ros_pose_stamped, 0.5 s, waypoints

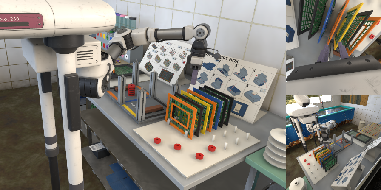R 724 -54 1017, 0 0 -100, -78 -63 0, 31. Base. Camera -85 -803 1405, 53 75 -41, 83 -55 6
pose: {position: {x: 0.7238, y: -0.0541, z: 1.0165}, orientation: {x: -0.903, y: 0.429, z: 0.002, w: 0.000}}
gripper: {position: 0.0313}
base: {forward: 0.0000, left: 0.0000, turn_left: 0.000}

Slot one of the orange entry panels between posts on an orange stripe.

pose: {position: {x: 0.7383, y: -0.1250, z: 0.9862}, orientation: {x: -0.721, y: 0.693, z: -0.001, w: 0.001}}
gripper: {position: 0.0278}
